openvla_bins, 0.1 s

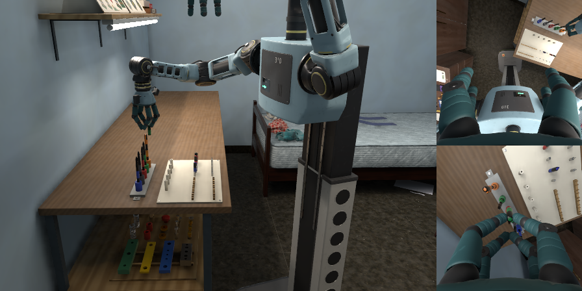R -277 -80 1363, 1 94 34, 90 14 -41, 6, tips 19 -10 131, 19 12 131, -19 6 132, -19 -6 132. L -39 -356 942, 0 94 35, -32 -33 89, 112, tips 19 66 131, 19 -66 131, -19 -66 131, -19 66 131. Base. Camera 614, 0 -94 -35

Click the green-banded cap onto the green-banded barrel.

126 132 129 128 131 129 0 128 128 128 128 128 128 128 128 128 128 128 128 128 128 128 128 128 128 255 128 128 128 128 128 128 128 128 128 128 128 128 128 128 128
